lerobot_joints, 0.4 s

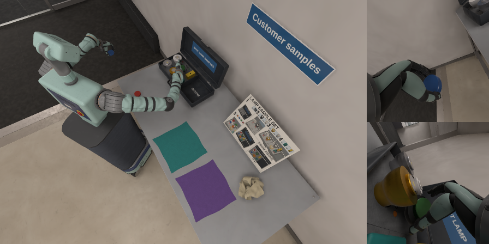R joints 44 50 -49 69 75 -4 -32, 668 -283 88, 65 0 -76, 60 61 52, 81, tips 13 -11 103, 18 87 105, 3 89 106. L joints 30 44 -14 121 72 -116 77, 480 252 172, 0 0 -100, -100 -1 0, 44, tips 13 -11 104, 18 -67 105, 3 -69 106. Torso joints 296. Base. Camera -217 -814 1207, 37 22 -90, 48 -88 -2
{"right_j1.pos": 44.2, "right_j2.pos": 50.3, "right_j3.pos": -48.9, "right_j4.pos": 69.4, "right_j5.pos": 75.3, "right_j6.pos": -3.6, "right_j7.pos": -32.4, "right_grip.pos": 100, "right_thumb_x.pos": 13.1, "right_thumb_y.pos": -10.9, "right_thumb_z.pos": 103.1, "right_index_x.pos": 17.9, "right_index_y.pos": 87.5, "right_index_z.pos": 104.8, "right_middle_x.pos": 2.9, "right_middle_y.pos": 89.2, "right_middle_z.pos": 105.6, "left_j1.pos": 29.9, "left_j2.pos": 43.7, "left_j3.pos": -14.2, "left_j4.pos": 120.6, "left_j5.pos": 71.7, "left_j6.pos": -115.5, "left_j7.pos": 76.6, "left_grip.pos": 55, "left_thumb_x.pos": 13.3, "left_thumb_y.pos": -10.9, "left_thumb_z.pos": 104.5, "left_index_x.pos": 17.9, "left_index_y.pos": -67.3, "left_index_z.pos": 105.4, "left_middle_x.pos": 3.3, "left_middle_y.pos": -68.7, "left_middle_z.pos": 105.5, "t1.pos": 295.6, "forward.pos": 0.0, "left.pos": 0.0, "turn_left.pos": 0.0}

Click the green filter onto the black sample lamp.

{"right_j1.pos": 51.9, "right_j2.pos": 52.3, "right_j3.pos": -64.6, "right_j4.pos": 65.8, "right_j5.pos": 79.9, "right_j6.pos": 5.8, "right_j7.pos": -31.4, "right_grip.pos": 100, "right_thumb_x.pos": 13.2, "right_thumb_y.pos": -11.0, "right_thumb_z.pos": 103.3, "right_index_x.pos": 17.9, "right_index_y.pos": 88.6, "right_index_z.pos": 104.6, "right_middle_x.pos": 3.0, "right_middle_y.pos": 88.5, "right_middle_z.pos": 105.1, "left_j1.pos": 29.9, "left_j2.pos": 43.7, "left_j3.pos": -14.2, "left_j4.pos": 120.6, "left_j5.pos": 71.8, "left_j6.pos": -115.5, "left_j7.pos": 76.6, "left_grip.pos": 37, "left_thumb_x.pos": 13.9, "left_thumb_y.pos": -27.9, "left_thumb_z.pos": 101.6, "left_index_x.pos": 17.3, "left_index_y.pos": -56.6, "left_index_z.pos": 104.2, "left_middle_x.pos": 3.0, "left_middle_y.pos": -62.7, "left_middle_z.pos": 104.5, "t1.pos": 295.6, "forward.pos": 0.1, "left.pos": 0.1, "turn_left.pos": 0.0}
